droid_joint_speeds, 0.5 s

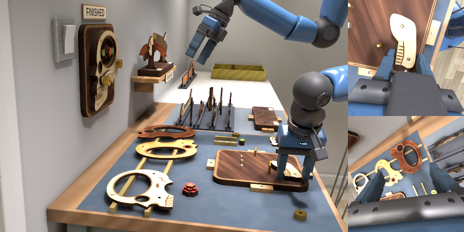R joints -11 11 106 4 -89 -149, 579 -99 255, 45 17 -88, -24 -92 -30, 94. L joints 25 -16 96 19 -88 -114, 304 240 30, 2 -35 -94, -100 -5 0, 48. Torso joints 845. Camera 454 1082 371, 15 -95 -25, -99 -17 3

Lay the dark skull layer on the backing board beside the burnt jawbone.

[-0.04, 0.01, -0.14, -0.01, 0.08, 0.55, 0.27, -0.13, -0.10, 0.36, -0.19, 0.06, 0.41, 0.49, 0.000]
